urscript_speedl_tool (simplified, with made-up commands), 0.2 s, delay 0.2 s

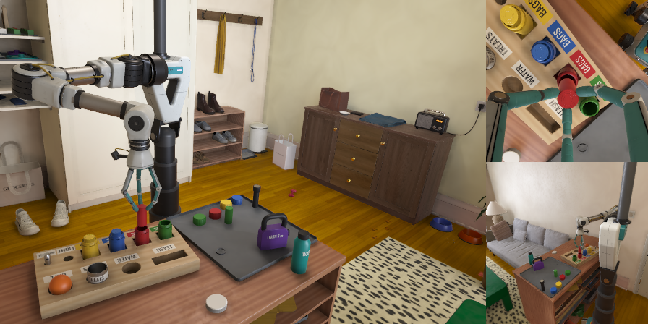R -291 565 1030, 0 100 0, 60 0 80, 27, tips 0 -19 199, 18 11 199, -17 10 199. Base. Camera 738, 3 35 94, 100 -8 0

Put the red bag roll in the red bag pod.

speedl(in_tool([0.000, 0.000, 0.000, 0.00, 0.00, 0.00]), a=5)
rq_move(238)
set_thumb([0.000, 0.000, 0.000])
set_index([0.000, 0.000, 0.000])
set_middle([0.000, 0.000, 0.000])
set_base([0.000, 0.000, 0.00])
